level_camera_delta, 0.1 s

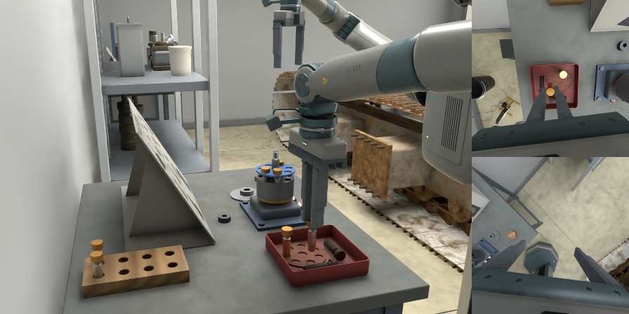R 175 137 1502, 0 100 0, 60 0 80, 128. L 145 364 773, 0 100 0, -36 0 93, 21. Base. Camera 470, 0 30 95, 100 1 0

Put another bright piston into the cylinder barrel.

R500500500 L499447508499499500491
